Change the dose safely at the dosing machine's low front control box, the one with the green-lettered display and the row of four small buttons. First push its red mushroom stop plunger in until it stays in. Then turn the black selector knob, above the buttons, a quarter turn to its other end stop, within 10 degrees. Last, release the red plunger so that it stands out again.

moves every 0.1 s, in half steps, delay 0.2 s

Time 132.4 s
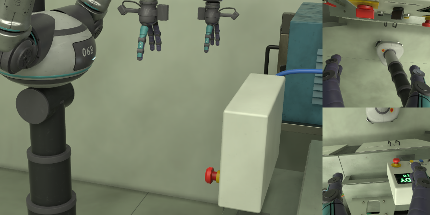C518 R492560531500600500532500595083t500450596i508549597m492549597e438507518 L532572605500600500468500405083t500550596i508451597m492451597e479513608

hold
R500510500501498496500t500504500i500496500m500496500 L499506498500502494500t500496500i500504500m500504500
R504524499503496488500t500507500i500493500m500493500 L498514491500508485500t500493500i500507500m500507500
R509542498504496478500t500510500i500490500m500490500 L498522487502512478500t500490500i500510500m500510500
R511556499504494472500t500510500i500490500m500490500 L499530483502514471500t500489500i500510500m500510500
R512564501505494468500t500509500i500490500m500490500 L499536481501516467500t500491500i500511500m500511500
R515568506503496468500t500507500i500489500m500489500 L499536483504514466500t500493500i500511500m500511500
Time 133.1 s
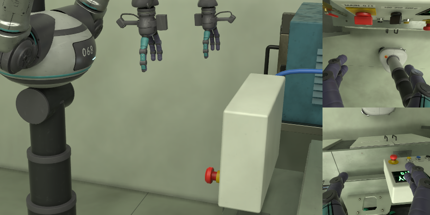C518 R494569531514599503528493596067t500460596i508539597m492539597e437508515 L532577602516599500461507408067t500540596i508461597m492461597e475511606

R516570509501498467500t500506500i500489500m500489500 L497536482504512466500t500495500i500511500m500511500
R517572511501500467500t500505500i500489500m500489500 L497536480504512466500t500495500i500511500m500511500
R518574516499502468500t500506500i500489500m500489500 L499534481506512464500t500494500i500511500m500511500
R522574519497504468500t500507500i500489500m500489500 L499534483506510464500t500493500i500505500m500505500
R521570521495504469500t500508499i500488499m500488499 L499534483508510467500t500492500i500505500m500505500
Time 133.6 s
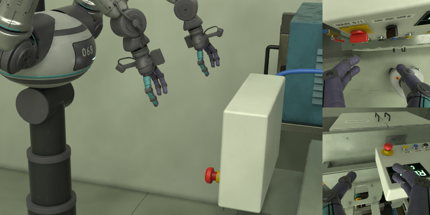C518 R498587533541591505523484596044t500469597i508525597m492525597e441508520 L532586597544590501455523414044t500531596i508475597m492475597e472511602

R520564523494504471500t500508499i500494499m500494499e557554602 L500532485507508469500t500492500
R522564525494504471500t500509500i500494500m500494500e557558540 L499530483507508469500t500495500
R526568526490506472500t500510500e563564500 L499530481510508467500t500497500e507536454
R526570526483510472500t500504500i500498500m500498500e565576486 L499532481510506465500t500493498i500506498m500506498e517540463
R524572530481510473500t500511496i500490496m500490496e561588485 L501534484512506466500t500497500i500501500m500501500e528542475
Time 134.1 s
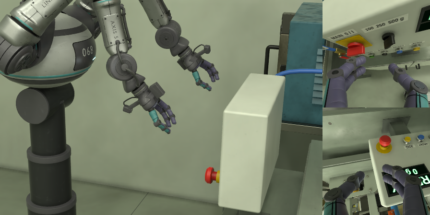C518 R504606539565576498522483596020t500481596i508513597m492513597e458519546 L532595592570572502458543420028t500521597i508482597m492482597e472516591

R525570535480510475500t500502500i500499500m500499500e554600487 L500534485514506467500t500499500e537548482
R525566536480510477500t500501500i500499500m500499500e543606488 L501532484514506467500e539554482
R523562534479510479500t500508497i500495498m500495498e532606491 L498530485513506469500e536556486
R517548526482508484500t500501501i500502501m500502501e518590497 L498524487512504474500e526548489
R511532520488506490500e507562498 L500514494510502482500e517534492
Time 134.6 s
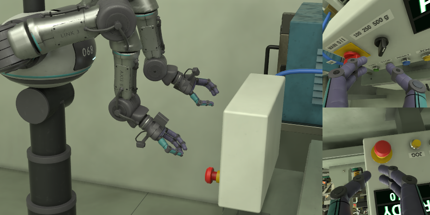C518 R512626548579557479529495596009t500488595i508508596m492508596e473545542 L533604588589546505471564429024t500518596i508483597m492483597e480529584

L499506496e509516498
R501502502 Le502504501
R500500500 L500500500
Ri500501500m500501500
R502506499
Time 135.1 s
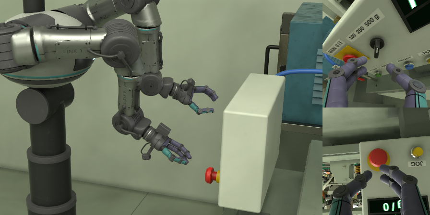C518 R514631551582550472532500595009t500489596i508510597m492510597e476559541 L533607586593536506477571433024t500518596i508483597m492483597e484537582

R514522496e501530488 Le500498500
R525536493e502548480
R534536489e499548475
R537526488e498542479
R533514489e497528480
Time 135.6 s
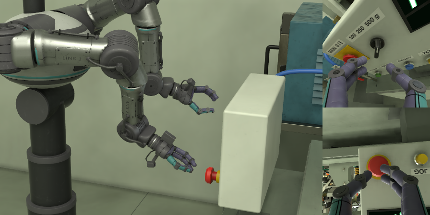C518 R518637550582550472532500595010t500489596i508510597m492510597e476564539 L533607586593536506477571433024t500518596i508483597m492483597e484537582

R526506491e498516485
R521500492e499510489
R522498490e499508489
R517498491499500498500
R508500494m500502502
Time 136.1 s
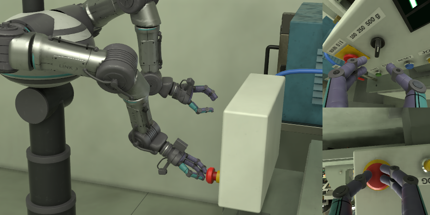C518 R525640548582550472532500595010t500489596i508510597m492510596e475571534 L532607587593536505477571433024t500518596i508483597m492483597e484536582

hold
hold
R496498499m500503503e500502492 L517506499e517506513
R486496504t500498500i500502500m500505503e498504485 L534510498e530512526
R480496511t500494500i500505500m500508502e500504487 L542514500e535516531
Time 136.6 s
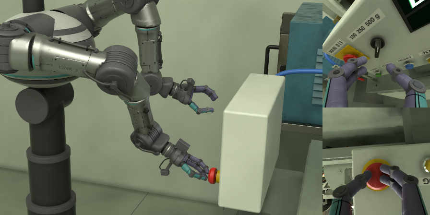C518 R526640548582550473532500595010t500489596i508510597m492509596e475572534 L533607586593536505477571433024t500518596i508483597m492483597e484537582

R478494510t500491500i500509500m500508500e500500492 L542514500t500498500i500502500m500502500e535520531
R488496507t500490500i500510500m500509499e499500496 L534510499t500495500i500506500m500506500e526516526
Rm500506499 L523506500t500495500e518512518
R498500501 L511504499t500495500i500506500m500506500e508504509
Rt500499500 Lt500495500i500506500m500506500
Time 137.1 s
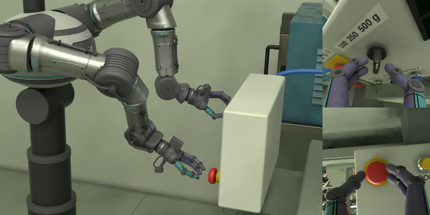C518 R522639549582550472532500595031t500478596i508520597m492521597e475573531 L544611586593536506477571433016t500515596i508487597m492487597e494541591

L500500500t500495500i500506500m500506500
Lt500495500i500506500m500506500
Lt500495500i500501499m500501499
Lt500493497i500507497m500507497
Rt500499500i500501500m500501500 L500500500498500499500t500481489i500517491m500517491
Rt500495500i500505500m500505500 L500500500491500502500t500473478i500525484m500525484
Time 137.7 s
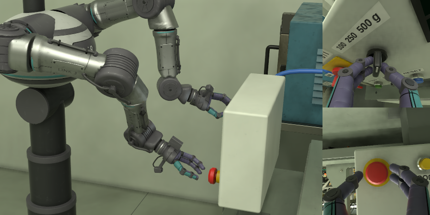C518 R522639549582550472532500595034t500477596i508522597m492522597e475573531 L544611586593536506477571433006t500509597i508491598m492491598e494541591

Rt500492500i500508500m500508500 L498498501481500507500t500472475i500527482m500527482
Rt500492500i500508500m500508500 L498498501472500510500t500472476
L499498502467500511500
L498498501465500513500m500527482
L498498501463500512500i500525483
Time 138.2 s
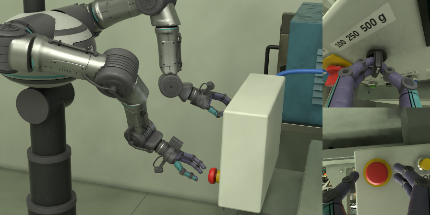C518 R522639549582550472532500595049t500470596i508529597m492530597e475573531 L545611586591541499474558423002t500507595i508494597m492492597e496539597

L499498502463500512500
L499498502463500512500
L499500502465500513500
L499500502465500513500
L499498502463500512500
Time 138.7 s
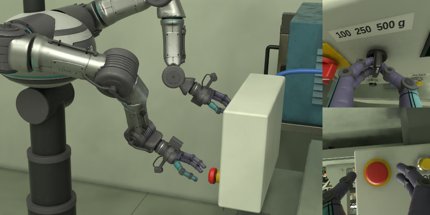C518 R522639549582550472532500595052t500468596i508531597m492531597e475573531 L545611586586548484469524408002t500507595i508494597m492493597e500537611

L499500504465500513500
L499500504465502513500
L499500502465500513500
L499500502465500513500
L499500502463500512500
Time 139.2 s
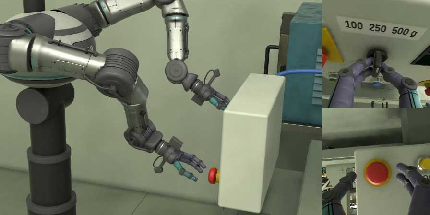C518 R522639549582550472532500595052t500468596i508531597m492531597e475573531 L545611587580550466468488406002t500507596i508494597m492493597e502541627

L499500504463500512500
L499500504465500513500
L499500502465500513500
L499500504464500510500
L499500504464500510500
